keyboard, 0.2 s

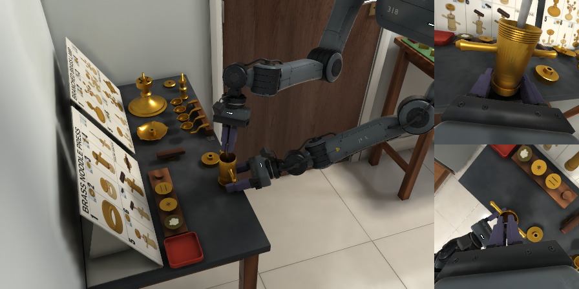R 14 800 937, -13 92 -36, -94 0 33, 10. L 18 932 937, -96 26 -7, -8 0 100, 59. Base. Camera 1750, -1 64 76, 100 2 0

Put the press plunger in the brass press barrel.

R> f5 x9 L> x10
